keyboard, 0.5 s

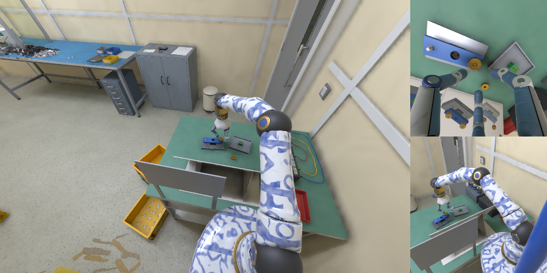R 109 656 581, 12 99 -3, 97 -12 -20, 48, tips 0 -32 147, 27 16 147, -28 16 147. Base. Head 11 49. Camera 767, 0 75 66, 100 0 0

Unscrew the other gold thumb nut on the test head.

> a10 w14 i3 e25 j5
